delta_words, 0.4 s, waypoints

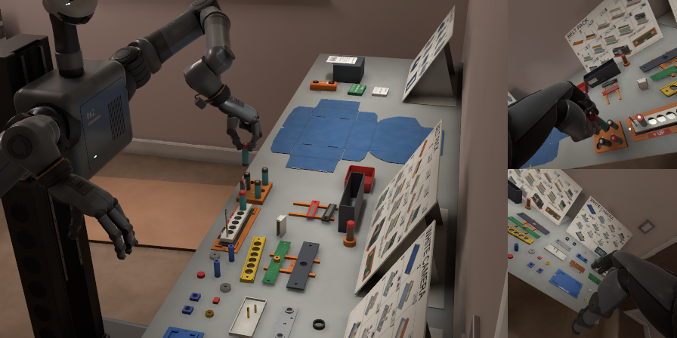R -301 680 1016, 0 100 0, 95 0 -31, 96, tips 17 -13 122, 29 106 123, 6 107 125, -18 107 121. L -46 771 1581, 1 100 0, -100 1 3, 9, tips 17 -34 123, 25 -62 125, 6 -57 124, -14 -42 56. Base. Camera 1789, -1 47 88, 100 3 0

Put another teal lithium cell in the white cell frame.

R right 0 L left 7 near 50 cw 18 close 9t502487496i499509497m500504498r500499500 B500500500
